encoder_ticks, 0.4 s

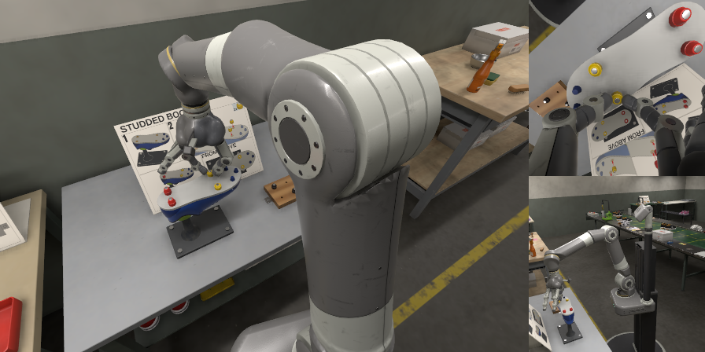R joints -16 11 3 98 -25 85 -73, 532 163 215, 0 0 -100, 37 93 0, 13, tips 0 -19 176, 30 119 161, 0 17 178, -30 118 162. Torso joints 603. Base. Head -14 46. Camera 18 137 694, 68 -17 -72, -24 -97 0
1866,2175,2087,3158,1763,3010,1216,13,0,-19,176,30,119,161,0,17,178,-30,118,162,603,0,0,2048,1889,2570

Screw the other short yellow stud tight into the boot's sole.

1829,2175,2045,3158,1771,3010,1674,0,0,-7,171,30,107,170,0,-2,170,-30,106,170,603,0,0,2048,1889,2570
